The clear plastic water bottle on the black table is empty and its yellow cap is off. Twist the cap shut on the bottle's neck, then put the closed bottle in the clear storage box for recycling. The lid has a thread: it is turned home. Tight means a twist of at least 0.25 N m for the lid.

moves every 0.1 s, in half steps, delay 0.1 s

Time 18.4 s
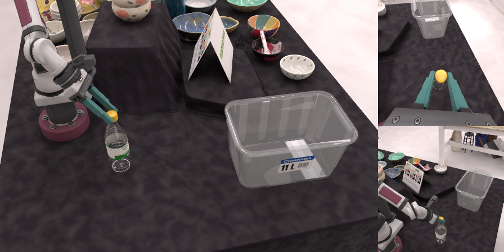C544 R445675445560580493489500401031

R543402507501494493500
R556406507499494492500
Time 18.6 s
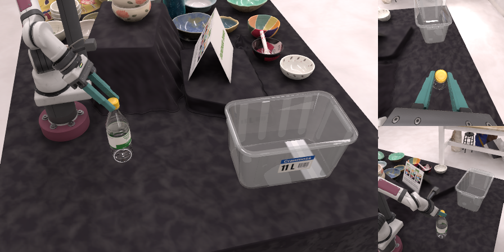C544 R448664445561579495491500400031

R571414508499494492500
R582424510500494490500
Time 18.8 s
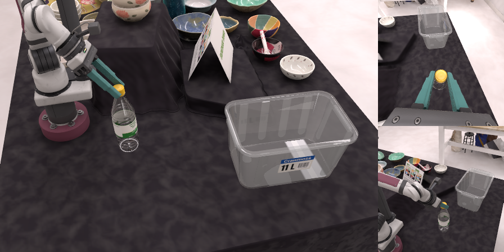C544 R455654446562578495493500400031

R592436513500494487500
R598446513500496487500
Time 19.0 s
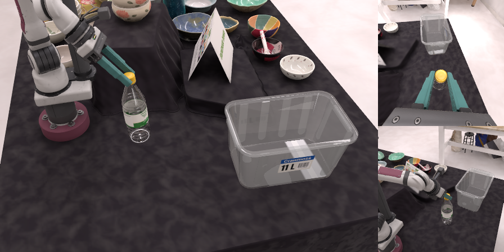C544 R462648447564577496495500400031

R602456514500498487500
R607466515500500487500
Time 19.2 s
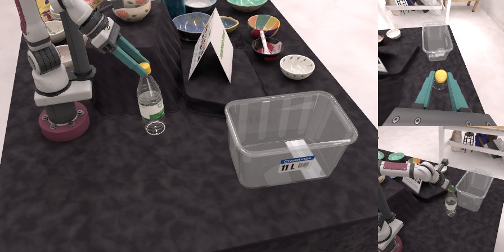C544 R475641449567574497496500400031

R610474514500500487500
R610482514499502489500
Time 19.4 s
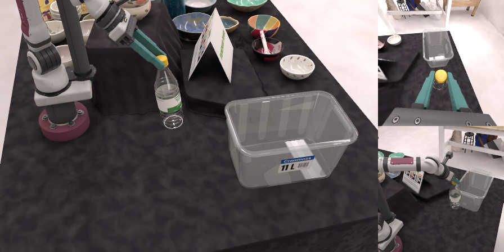C544 R486638450570572497496500400031

R611488516500504490500
R611492516500504490500
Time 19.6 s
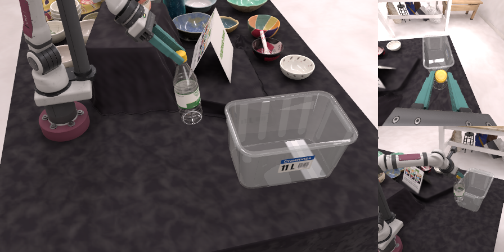C544 R498636452572570496495500400031

R612496514499506492500
R611498516498506493500
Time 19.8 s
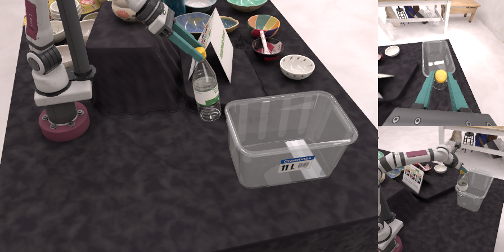C544 R510635453573568495493500400031

R608500516499506494500
R602502514499506494500
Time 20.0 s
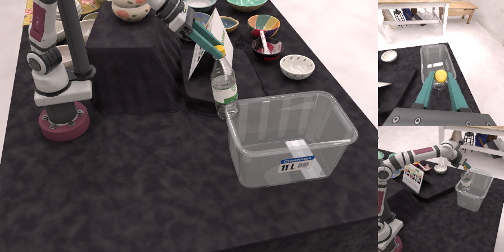C544 R522635455574567493490500400031

R584502511499506494500
R562500509
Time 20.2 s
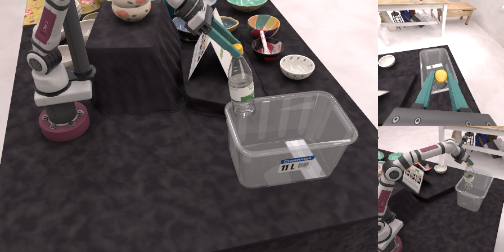C544 R532635456574567491488500401031

R535500505500502497500
hold
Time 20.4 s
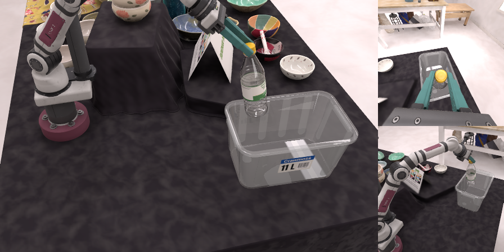C544 R537635457574566490487500401031

R503502500
hold
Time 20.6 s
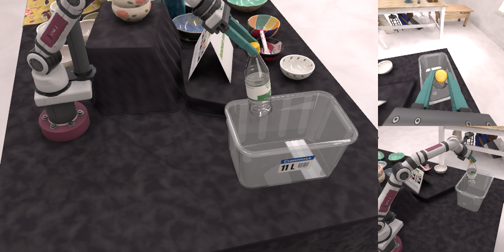C544 R538635457575565489486500401031

hold
hold
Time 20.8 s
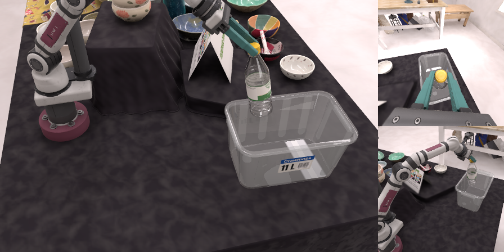C544 R538635457575565489486500401031

R506524499502500504500
R511550499502500507500
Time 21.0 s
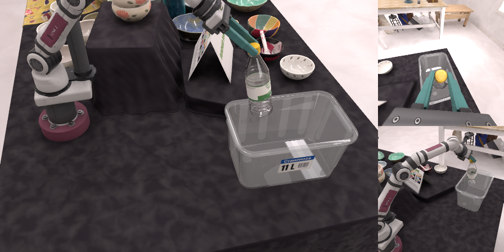C544 R538637457574566490486500401031

R515572497501500508500
R518588497501500511500
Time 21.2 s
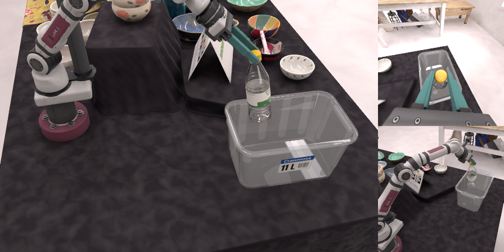C544 R540645457572569490486500401031

R520598498503500513500
R521600496501500511500
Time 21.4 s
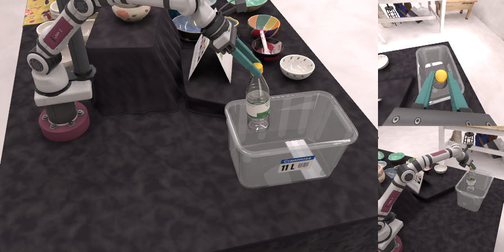C544 R542653456569571490486500401031

R521600496501500511500
R519600495503500513500
